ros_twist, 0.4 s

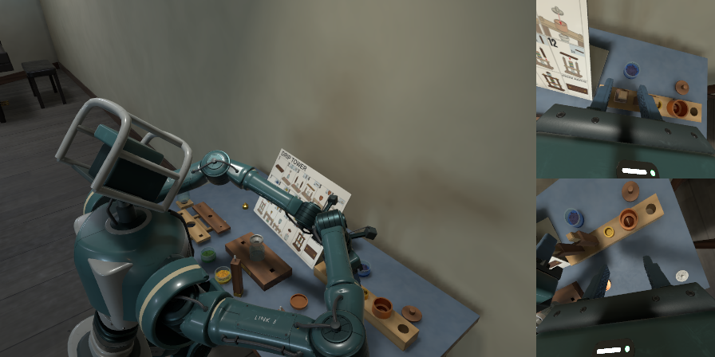R 468 -294 209, 32 -9 -94, -27 -96 0, 60. L 579 -157 180, 64 -1 -77, -2 -100 0, 44. Base. Camera -98 -717 924, 51 69 -51, 80 -60 -3

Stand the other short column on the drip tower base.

right_twist: {linear: {x: 0.000, y: 0.000, z: 0.000}, angular: {x: 0.00, y: 0.00, z: 0.00}}
right_gripper: {position: 0.060}
left_twist: {linear: {x: 0.001, y: -0.001, z: -0.132}, angular: {x: 0.00, y: 0.00, z: 0.00}}
left_gripper: {position: 0.044}
cmd_vel: {linear: {x: 0.000, y: 0.000}, angular: {z: 0.000}}
